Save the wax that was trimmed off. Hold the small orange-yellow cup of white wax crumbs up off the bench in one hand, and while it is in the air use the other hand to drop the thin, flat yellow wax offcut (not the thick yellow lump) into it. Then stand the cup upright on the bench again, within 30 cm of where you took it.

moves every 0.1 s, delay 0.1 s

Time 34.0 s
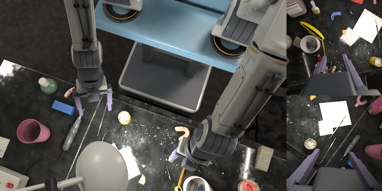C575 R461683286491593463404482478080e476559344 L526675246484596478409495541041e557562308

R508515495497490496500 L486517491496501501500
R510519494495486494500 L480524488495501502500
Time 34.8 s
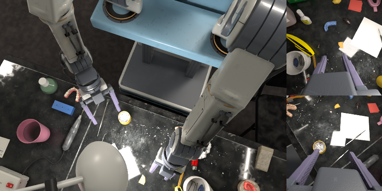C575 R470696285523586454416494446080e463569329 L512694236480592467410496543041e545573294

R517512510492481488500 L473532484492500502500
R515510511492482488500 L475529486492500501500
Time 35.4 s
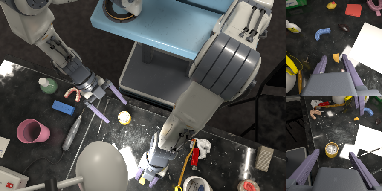C575 R477701290551573455434500425080e448580323 L501708230479587456410500544041e534586286

hold
hold
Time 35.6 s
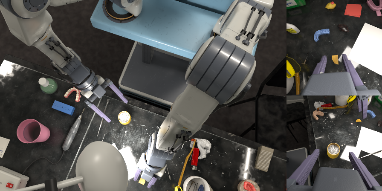C575 R478701290553572455436500423080e446582322 L500709229479587455410500544041e532588285

hold
R504507498 L499507499500502500500
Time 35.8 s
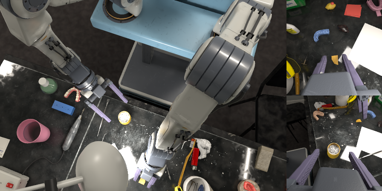C575 R478701290553572455436500423080e446582322 L500709229478587455410500544041e532588285

R507514495 L498514497500503500500
R511522492 L498519495500503500500
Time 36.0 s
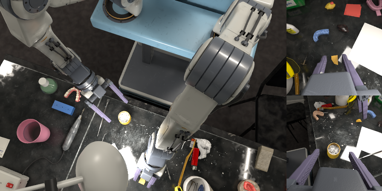C575 R478702290553572455436500423080e446582322 L499710229478587455411501545041e532589285

R512525491500500500494 L498518495500503501496
R513525491 L498514496
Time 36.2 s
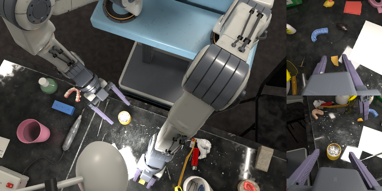C575 R480706288553572455436500423080e446585318 L499714228477587456411500546041e531591283

R511523492500500500493 L498510498500502500500
R509518493 L499506498
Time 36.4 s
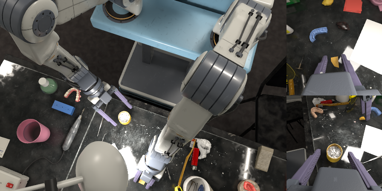C575 R482710287554572455436500423068e447590314 L499716228476587456412500547037e531594281

R507514495500500500496 L499505499
R505510496 L499504499
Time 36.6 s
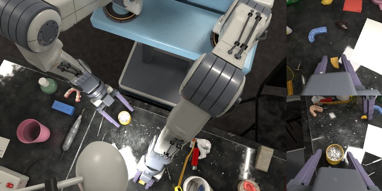C575 R484713286554572455436500423064e447593311 L499717227476587456412500548037e531595281

R503506498 L499504499
R501503499
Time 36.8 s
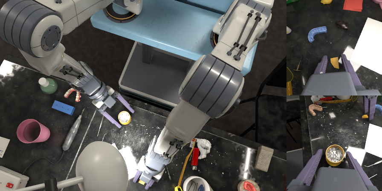C575 R484715285554572455436500423064e448595309 L498718227476587456412500548037e530596280

hold
hold
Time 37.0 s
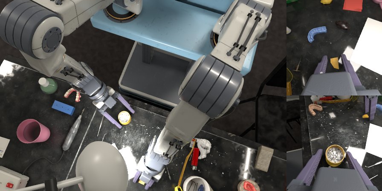C575 R485715285554572455436500423064e448596309 L498718227476587456412500548037e530596280

R500500500500500500479 L500501500500500500481
hold
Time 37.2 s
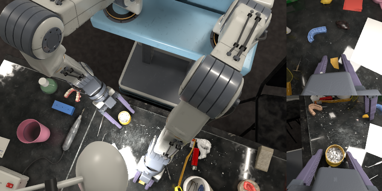C575 R485715285554572455436500423064e448596309 L498718227476587456412500548034e530596280

hold
R500500500500500500494 L501501500500500500495
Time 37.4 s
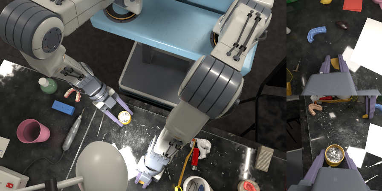C575 R485715285554572455436500423046e448596309 L498718227476587456412500548021e530596280

hold
hold
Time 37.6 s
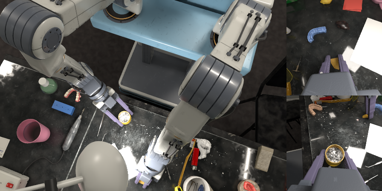C575 R485715285554572455436500423046e448596309 L498718227476586456412500548020e530596280

R500499500
R500496500 L501498500
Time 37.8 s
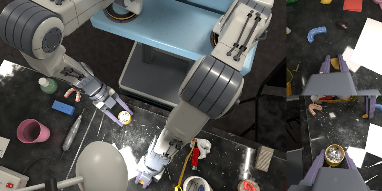C575 R485715285554572455436500423046e448596309 L498718227476586456412500548020e530596280

R500491500 L501494501
R500480500 L502487503
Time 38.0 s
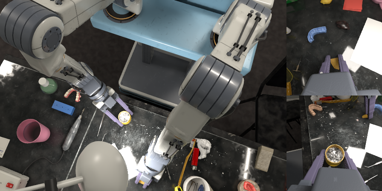C575 R485715285554572455436500423046e448596309 L498718227476587456412500548020e530596280

R500468500 L503481505
R500459500 L504476507
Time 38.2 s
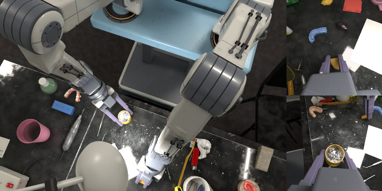C575 R485711285554572455436500423046e449593310 L499716228476587456412500548020e531594281

R501456500 L504474507
R501463501 L503478506
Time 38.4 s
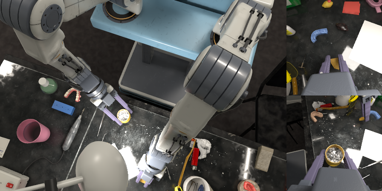C575 R485704285553572455436500423046e451587314 L499712229476587456412500548020e532591283

R501473501500500500500 L502484505
R500485500 L501491503
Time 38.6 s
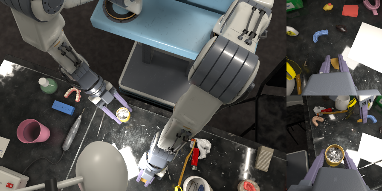C575 R485698285553572455436500423046e454580319 L500708230476587456412500548020e533587285

R500493500
hold
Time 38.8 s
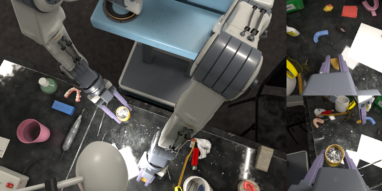C575 R485695285553572455436500423046e455577322 L500706230476587456412500548020e534586286

hold
R501499495500498500500 L497491507498501501500
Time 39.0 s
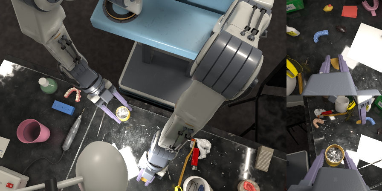C575 R485695285553572455436500423046e455577322 L500706230476587456412500548020e534586286

R501499489500496500500 L493481516495502502500
R502500482500494500500 L488469527492503504500
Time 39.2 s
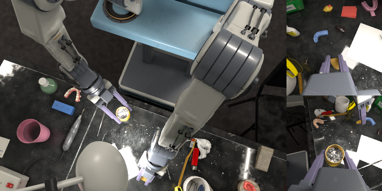C575 R485695284554572456437500423046e455577322 L500705231475586455413500549020e534585287

R502500478500493500500 L486461534490504506500
R503500475500492500500 L485457538489505507500
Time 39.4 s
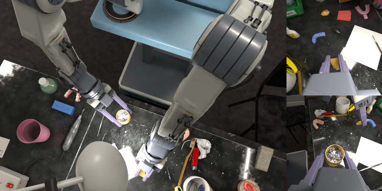C575 R485695281555572458439500420046e456577321 L498700236472583452414501550020e534581290

R504500474500491500500 L484455541489506508500
R504500473500491500500 L484456542488506508500
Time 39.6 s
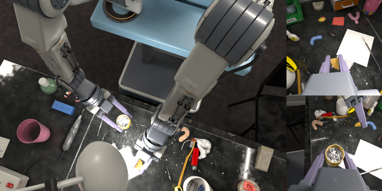C575 R486695277557572461443500418046e457578320 L495692242468578447415501553020e534576297

R504500473500491500500 L483458542488507509500
R503499473499491500500 L479470540488507509500
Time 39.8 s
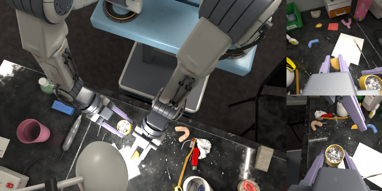C575 R486695273559572464448500415046e458580318 L492685249462573443417500556020e535571304

R503500474499491500500 L475486536490507508500
R502499479499493500500 L478502526493505506500
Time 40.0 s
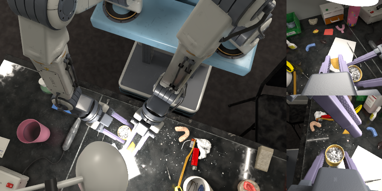C575 R487695268561572467453500412046e459581315 L489680256456567440419500559020e536568310

R501500486500495500500 L484512516495504504500
L492515508
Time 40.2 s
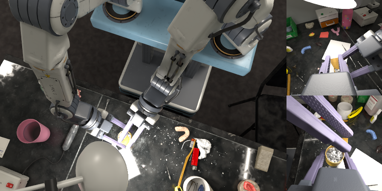C575 R487695265563572470456500410046e459583314 L485680261452563439421500561020e532569312

L496514503
L499510501
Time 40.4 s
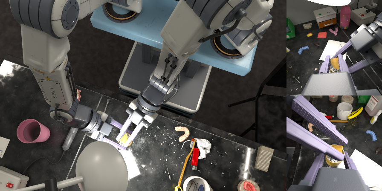C575 R487695264563572471458500409046e459584313 L484683262451561438422500562020e529571311

L499506500500500500510
L500503500
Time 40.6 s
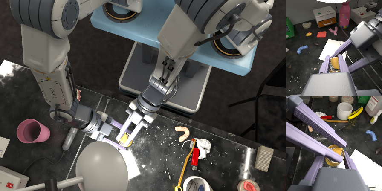C575 R487695263563572471458500409046e459584313 L483684262451561438422500562020e527573310

hold
hold
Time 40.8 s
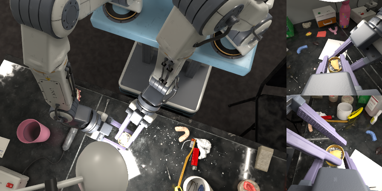C575 R487695263563572471458500409046e459584313 L483685262451561438422500562030e526574309

R500500501 L500499500
R499500510500502500500 L501496499
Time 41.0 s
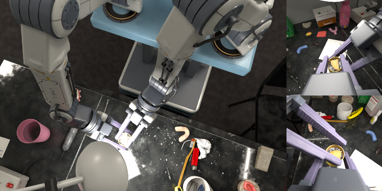C575 R487695263563572471458500409046e459584313 L483685262451561438422500562030e526574309

R498502522500504500500 L502490497500500500505
R496509538500508500500 L508482491
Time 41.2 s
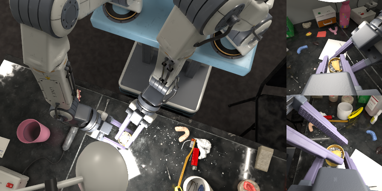C575 R487695265563572470457500410046e459584313 L483684262451561438422500562030e526573309

R495519549500511500500 L515476483500500500508
R494531549501513500500 L526475470
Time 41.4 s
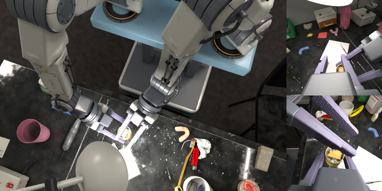C575 R487697271561572467453500412046e458582315 L485681260451561438422500562040e529572310

R495539541501513500500 L534477459500500500520
R496539527501511501500 L537483455
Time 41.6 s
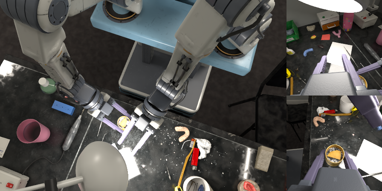C575 R486702280559571462446500416046e455583315 L489677255451561438422500563055e535568310

R498534515500509501500 L535487458500500500520
R498525507500507501500 L528492467
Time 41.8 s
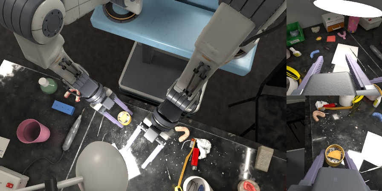C575 R485709284556572459440500420046e451588313 L495674247450561439422500563075e542566307

R499518503 L521495476
R500510501500503500500 L513498485
